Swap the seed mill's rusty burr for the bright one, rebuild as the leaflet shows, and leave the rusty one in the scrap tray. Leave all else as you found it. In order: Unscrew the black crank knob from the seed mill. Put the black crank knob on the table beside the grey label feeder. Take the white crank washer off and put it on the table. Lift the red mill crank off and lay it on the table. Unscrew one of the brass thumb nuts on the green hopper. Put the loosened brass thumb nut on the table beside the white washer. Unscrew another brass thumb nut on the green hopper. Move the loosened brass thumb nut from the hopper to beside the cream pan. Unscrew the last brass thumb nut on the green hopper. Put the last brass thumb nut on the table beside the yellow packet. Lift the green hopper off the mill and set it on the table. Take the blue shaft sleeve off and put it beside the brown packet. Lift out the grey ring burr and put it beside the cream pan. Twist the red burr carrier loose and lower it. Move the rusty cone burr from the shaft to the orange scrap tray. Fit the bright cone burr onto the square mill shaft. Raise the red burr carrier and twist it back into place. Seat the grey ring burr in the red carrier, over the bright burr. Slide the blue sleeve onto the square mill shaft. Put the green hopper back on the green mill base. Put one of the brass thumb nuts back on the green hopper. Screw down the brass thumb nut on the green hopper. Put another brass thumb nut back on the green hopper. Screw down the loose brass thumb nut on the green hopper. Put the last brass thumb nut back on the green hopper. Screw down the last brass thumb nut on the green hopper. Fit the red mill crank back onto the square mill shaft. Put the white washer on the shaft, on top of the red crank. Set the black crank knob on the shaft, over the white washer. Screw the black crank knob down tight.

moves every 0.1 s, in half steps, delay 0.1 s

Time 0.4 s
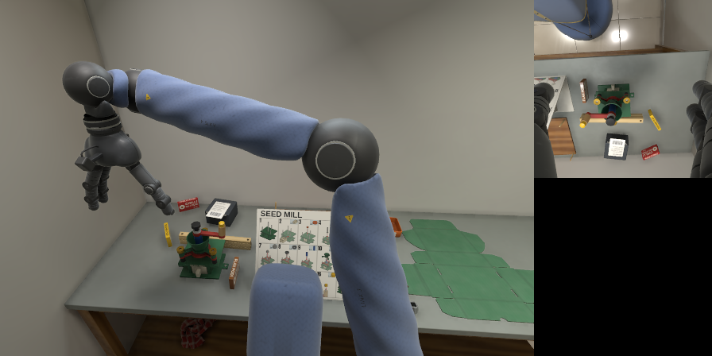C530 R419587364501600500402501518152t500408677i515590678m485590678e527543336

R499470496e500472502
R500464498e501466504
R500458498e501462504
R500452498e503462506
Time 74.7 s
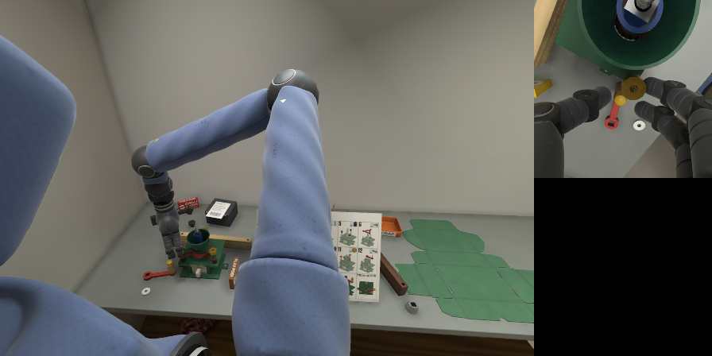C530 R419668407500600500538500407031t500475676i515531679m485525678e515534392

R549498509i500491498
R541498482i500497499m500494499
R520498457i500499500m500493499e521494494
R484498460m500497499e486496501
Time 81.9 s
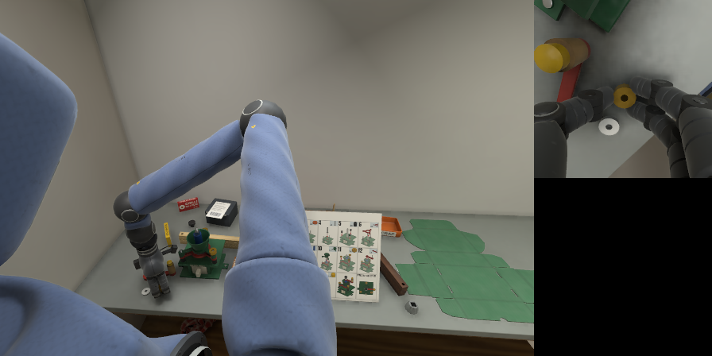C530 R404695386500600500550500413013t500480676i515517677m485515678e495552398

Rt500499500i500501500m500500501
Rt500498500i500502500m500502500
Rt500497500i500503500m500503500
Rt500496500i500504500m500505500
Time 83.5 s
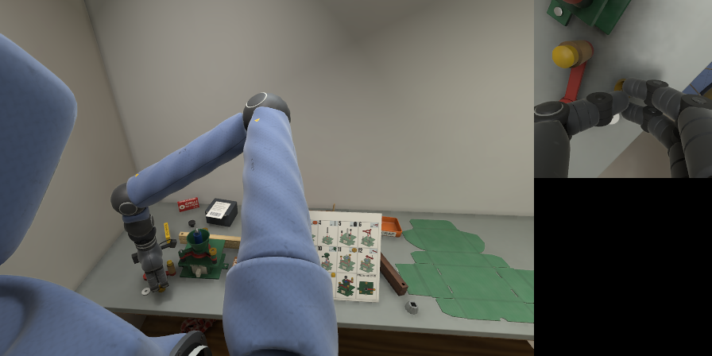C530 R406685386499600500545501410015t500481673i515519676m485519676e500545396

R526434509500532500500e542462488
R530438511500534498500e544464488
R530442511498536498500e544470488
R530444511498536500500
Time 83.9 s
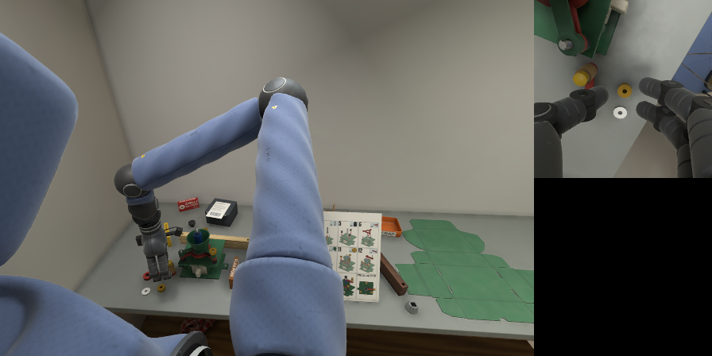C530 R413671388500600500520500402033t500471676i515527678m485527678e510537393

R532444510500536500500
R530444511500534500500
R533444512500536498500
R535446514500536498500
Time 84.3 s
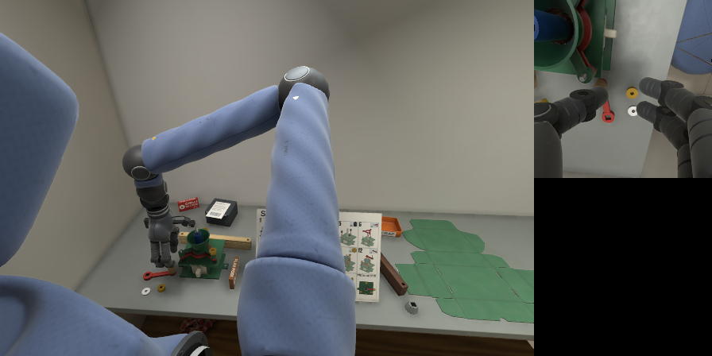C530 R421659391500600500492500400033t500471676i515527678m485527678e521531390

R537448513500534500500e549476481
R541454515500534500500e553478480
R543458514498536500500e549484481
R546466518498536498500
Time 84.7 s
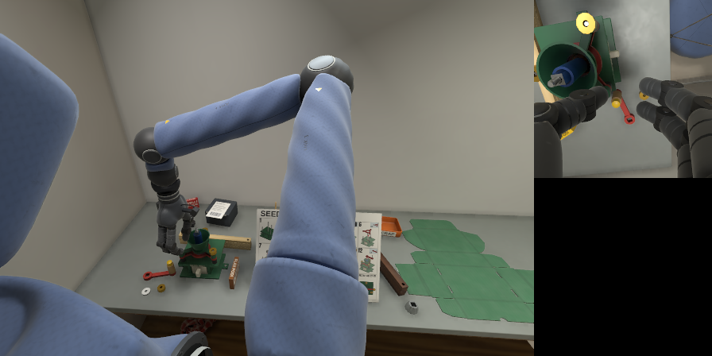C530 R430648395499600500465500406033t500471676i515527678m485527678e532526385

R550478519500536498500
R550494519500534500500
R552510519500534500500
R550526517500534498500
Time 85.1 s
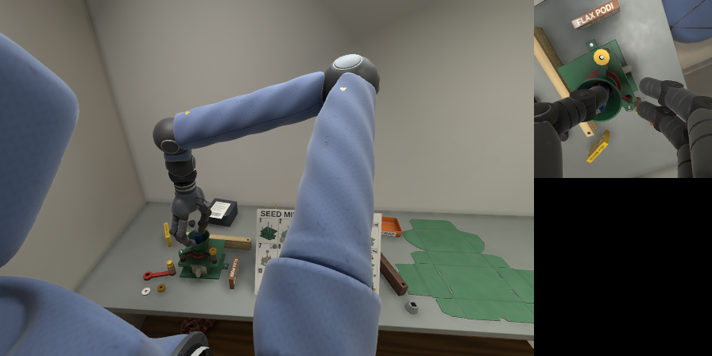C530 R442647399499600500441500419033t500471676i515527678m485527678e544527382

R546538516500532498500
R533544512500524500500e529534503
R520544506502514500500
R506532501
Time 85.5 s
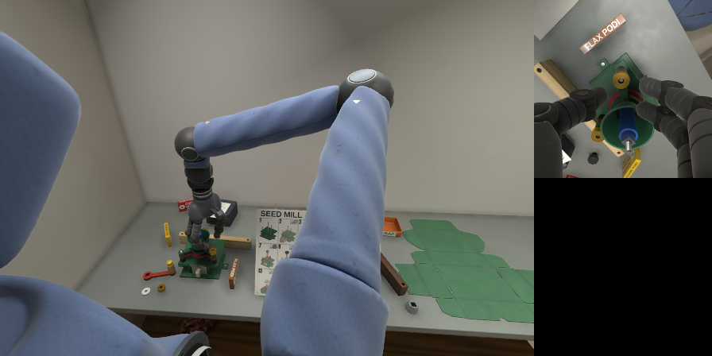C530 R450656402500600500427500431033t500471676i515527678m485527678e550534383

R500522498
R498510498
hold
hold
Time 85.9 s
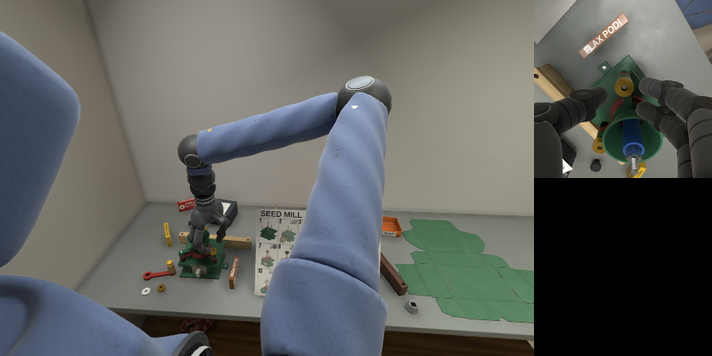C530 R450660402500600500427500431033t500471676i515527678m485527678e550537384

R496500499t500501500
R496510499t500503499i500499500m500499500
R496522499500502500500t500512496i500492498m500492498
R496532499t500504499i500498500m500498500
R498534498t500512496i500490497m500490497
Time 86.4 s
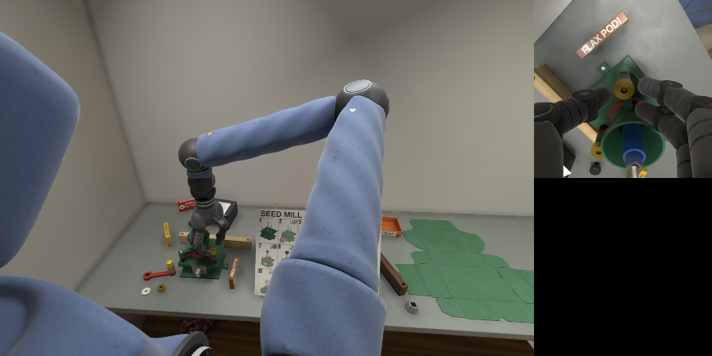C530 R450665402500600500427500432021t500479674i515523677m485523677e549540385

R498528498t500495502i500502501m500502501
R497518496t500494502
R497510494t500492503i500505502
Ri500502501
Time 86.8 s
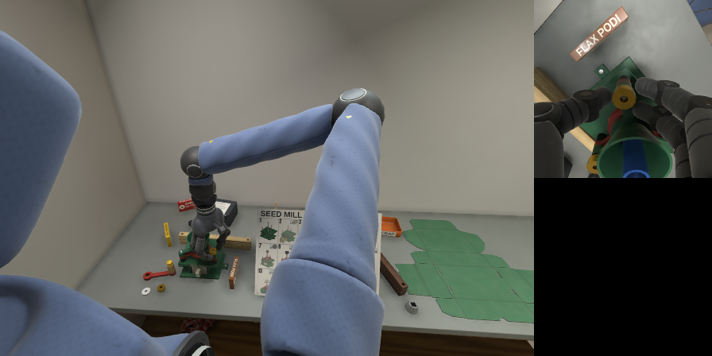C530 R450669402500600500427500432028t500474676i515524677m485524677e549544387

Rt500499501
Rt500501500
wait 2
Rt500506500i500495500m500496501
Rt500505500
Rt500505500m500496500
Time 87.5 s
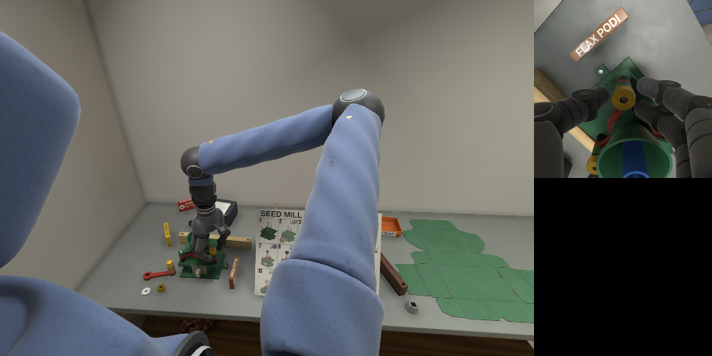C530 R450669402500600500427500432025t500476677i515523678m485524678e549543387

Rt500500499i500495500m500494500
Ri500495500m500494499
Rm500495500
Rt500501500i500500499m500499500
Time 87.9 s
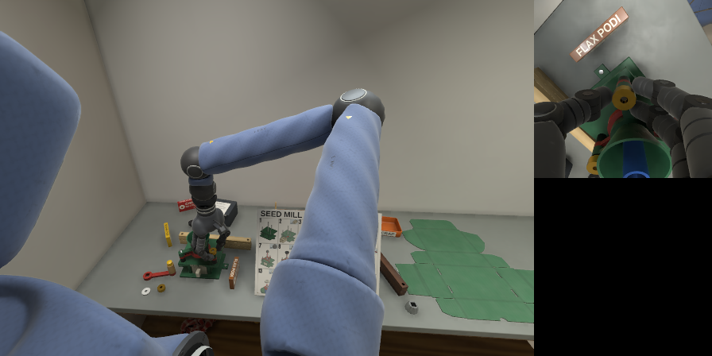C530 R450669402500600500427500432019t500476676i515518678m485518678e549543387

Rt500516495i500490496m500490496
Rt500530486i500479490m500479490
Rt500539478i500471486m500470485
R498498498500482498500t500537479e496492499
R498498498500450498500
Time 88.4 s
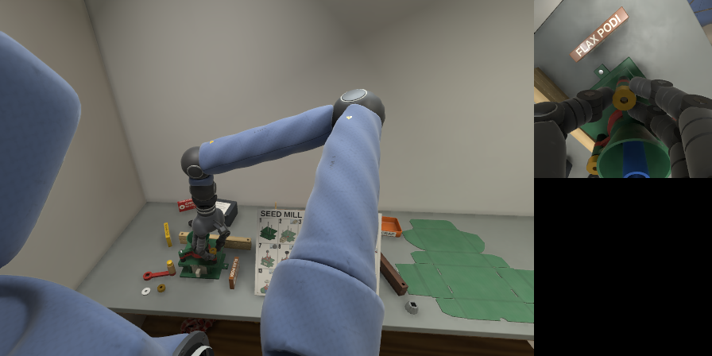C530 R450669402500600500431500428013t500480675i515516677m485516677e549543386

R495498497502428498500i500472487
R497496496502422498500e491480498
R497496496500438498500
R497496496500472500500
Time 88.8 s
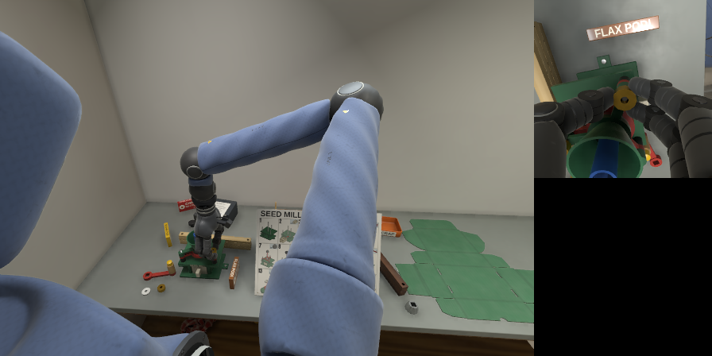C530 R450670403500600500476500403011t500481675i515515677m485514677e547539386

hold
hold
Rt500527487i500479491m500480491
Rt500510496i500493497m500493497
Rt500499500i500501500m500501500
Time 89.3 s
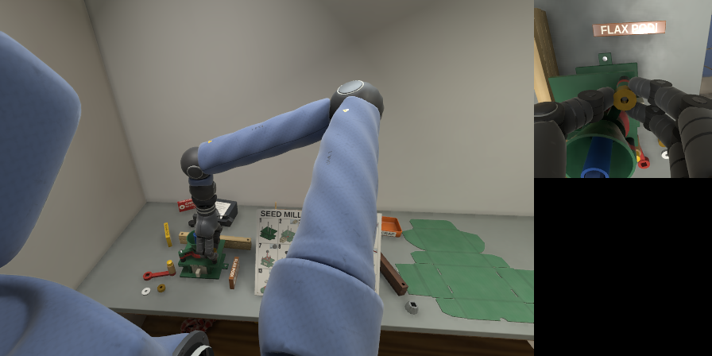C530 R450669403500600500479500402011t500481675i515515677m485514677e547539386

Rt500498500i500502500m500502500
Rt500497500i500503500m500503500
Rt500498500i500503500m500503500
R498498498i500503500
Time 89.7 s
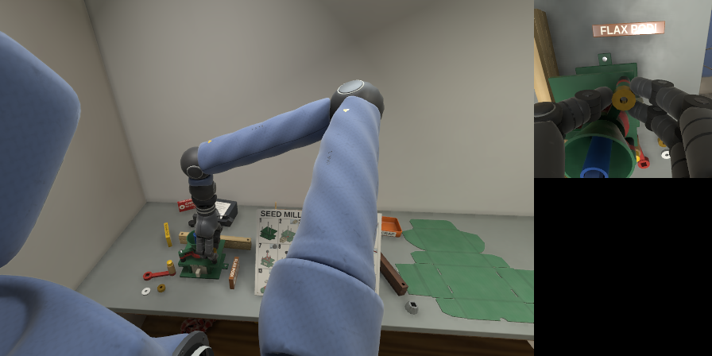C530 R450669402500600500479500402018t500477675i515518677m485517677e547539386

hold
Ri500503500m500503500
Ri500504500m500505500
R498498498500504500500t500499501i500504501m500505501
R498498498500534500500t500498501
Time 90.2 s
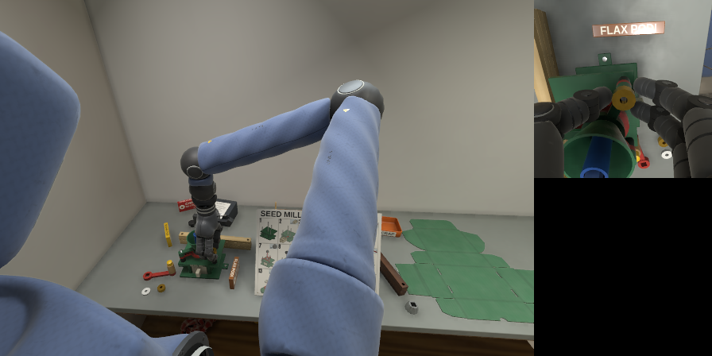C530 R450669402500600500479500402023t500476675i515522677m485522677e547539386

R501498496500560500500i500502501e508512500
R518498486500544500500m500501500
R530498474t500499500
R516498466500502500500
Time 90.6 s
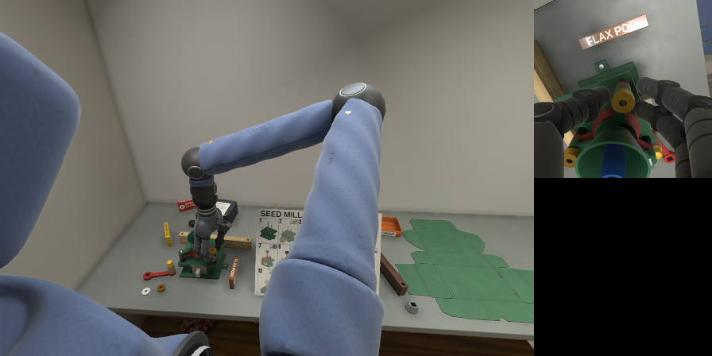C530 R453669401500600500450500413027t500474676i515524678m485524678e552540384

R490498469
R468498494500500498500
R455498521
R446498528
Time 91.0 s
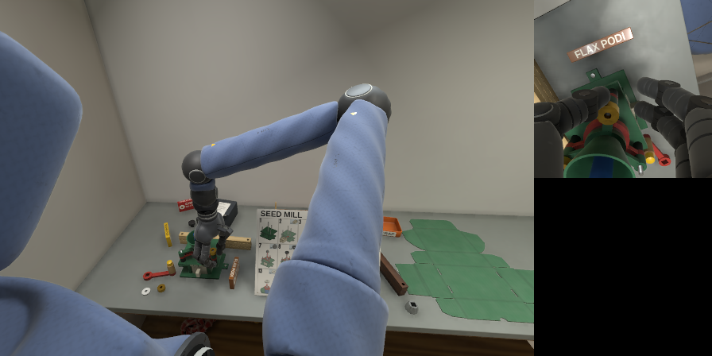C530 R451669397501600500450500414032t500470677i515525678m485525678e547541386

R444498525t500507499
R473496531t500509498e483502507
R513496538t500507499e515498495
R541498521t500504499e540500486
